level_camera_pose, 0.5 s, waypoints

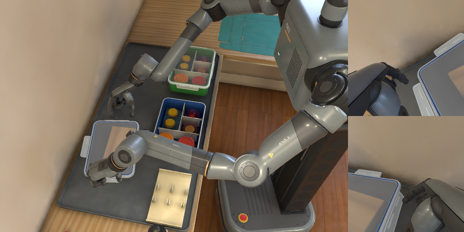R -207 1086 887, 2 83 -56, -99 9 10, 41, tips 16 7 124, 27 85 125, 6 44 75, -13 40 67. L -231 1054 571, -1 100 0, 100 1 7, 56, tips 17 3 124, 28 -95 125, 6 -44 75, -13 -40 67. Camera 1126, 0 78 63, 100 0 0
R448772472502583444401509510041t500500500i500500500m500500500r500500500 L442764393499600500600501507056t500500500i500500500m500500500r500500500

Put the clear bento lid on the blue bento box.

R447771471501583444401508510055t500490500i500510500
